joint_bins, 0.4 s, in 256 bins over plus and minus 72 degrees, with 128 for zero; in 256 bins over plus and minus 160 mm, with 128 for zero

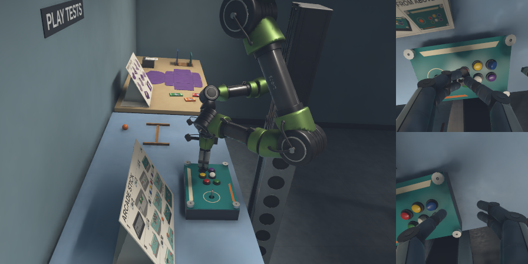R joints -30 -38 124 38 -71 107, 191 -81 132, 0 0 -100, 9 -100 0, 56, tips 0 -37 146, 12 36 146, -12 36 147. L joints -35 -44 130 36 -64 115, 164 92 153, 0 0 -100, 0 -100 0, 3, tips 0 12 145, 12 -9 146, -12 -9 146. Torso joints 844. Base. Camera 83 1106 820, 10 -88 -46, -98 -16 8

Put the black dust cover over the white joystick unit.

128 128 128 128 128 128 112 128 128 128 128 128 128 128 128 128 128 128 128 128 128 128 0 128 128 128 128 128 128 128 128 128 128 128 129 140
